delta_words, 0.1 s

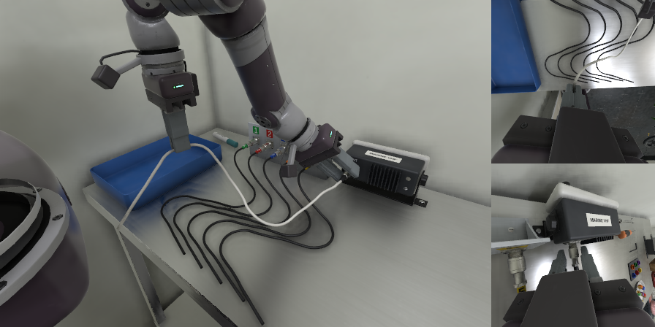R 201 315 483, 72 69 -2, 59 -63 -51, 30. L -129 191 418, 1 100 0, 58 0 -82, 4. Base. Camera 373, -3 50 87, 100 6 0

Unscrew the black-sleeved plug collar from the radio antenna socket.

R right 1 near 2 tipaway 14 tipleft 16 L right 0 tipaway 0 close 4 B500500500
